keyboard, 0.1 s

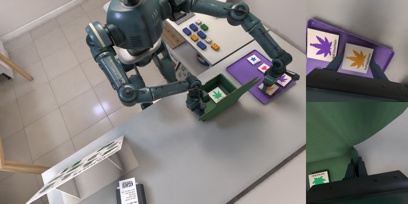R 128 913 358, 22 90 -37, -86 0 -51, 9. L 518 946 511, 10 99 -10, -77 1 -64, 75. Base. Camera 1765, -13 89 44, 99 14 0

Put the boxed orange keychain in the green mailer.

R> x5 L> a4 r17 w2 x10
